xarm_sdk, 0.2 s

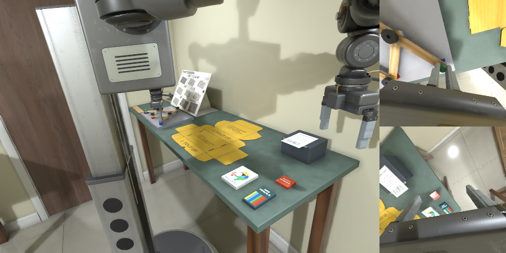R 553 -212 1000, 0 0 -100, 0 -100 0, 110. L 43 519 855, 1 0 -100, -14 -99 -1, 15. Base. Camera 113 -646 1261, 8 92 -38, 99 -13 -10
right.set_servo_cartesian([552.6, -212.2, 999.7, -180.0, 0.0, 0.0])
right.set_gripper_position(850)
left.set_servo_cartesian([42.5, 518.8, 855.0, -179.7, -0.2, -8.2])
left.set_gripper_position(116)
base.move(0.0, 0.0, 0.0)

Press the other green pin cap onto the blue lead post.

right.set_servo_cartesian([552.5, -211.9, 999.9, -180.0, 0.0, 0.0])
left.set_servo_cartesian([41.1, 520.6, 852.9, -180.1, -0.1, -8.2])
left.set_gripper_position(1)
